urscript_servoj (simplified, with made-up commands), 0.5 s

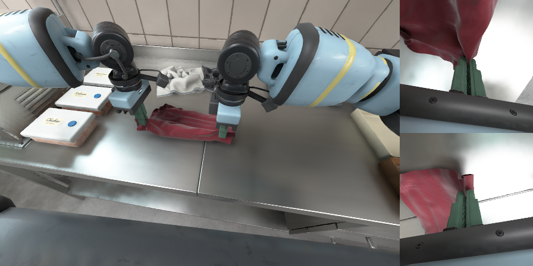R joints 122 20 -87 100 96 -93 -5, 460 -33 60, -5 2 -100, -100 7 5, 3. L joints 133 45 -101 107 -79 88 -34, 485 211 59, -5 0 -100, -99 9 5, 3. Torso joints 378. Base. Head 6 53. Camera 199 7 392, 60 6 -79, 10 -100 0
right: servoj([2.1289, 0.3410, -1.5142, 1.7537, 1.6790, -1.6234, -0.0796])
right: rq_move(248)
left: servoj([2.3144, 0.7779, -1.7590, 1.8659, -1.3756, 1.5302, -0.5953])
left: rq_move(249)
set_torso([0.378])
set_base([0.000, 0.000, 0.0000])
set_head([0.0980, 0.9181])

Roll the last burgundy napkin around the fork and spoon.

right: servoj([2.1762, 0.3413, -1.4968, 1.7500, 1.7299, -1.6499, -0.0770])
right: rq_move(254)
left: servoj([2.3504, 0.7803, -1.7299, 1.8608, -1.3341, 1.5779, -0.5975])
left: rq_move(252)
set_torso([0.379])
set_head([0.0957, 0.9178])
